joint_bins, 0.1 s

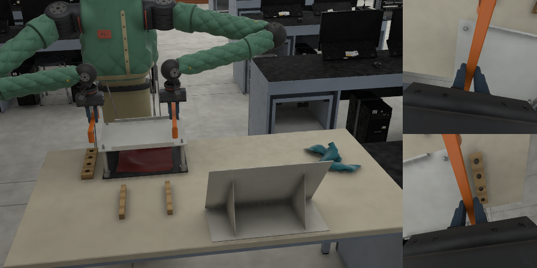R joints 62 45 -79 137 70 -98 89, 488 -99 234, -1 0 -100, 0 -100 0, 17. L joints 78 64 -96 137 74 -83 72, 510 245 235, 1 0 -100, -4 -100 0, 17. Torso joints 830. Base. Camera 2229 179 1029, -88 9 -46, 12 99 -2

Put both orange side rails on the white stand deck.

126 124 126 128 125 127 132 0 126 132 127 131 125 129 129 0 128 128 128 128
